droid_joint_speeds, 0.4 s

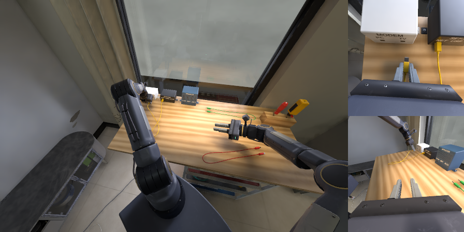R joints -14 65 10 70 49 63 62, 489 185 149, -32 88 -35, 94 34 0, 24. L joints 66 41 8 63 -1 37 -33, 387 748 44, 36 22 -91, 53 -85 1, 14. Torso joints 471. Base. Camera 27 60 703, 46 48 -75, 73 -69 0

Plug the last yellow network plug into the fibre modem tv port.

[0.00, 0.00, 0.00, 0.00, 0.00, 0.00, 0.00, 0.78, -0.05, 0.18, -0.05, -0.30, 0.00, 0.08, 0.09, 1.00, 0.000, 0.000, 0.000, 0.000]
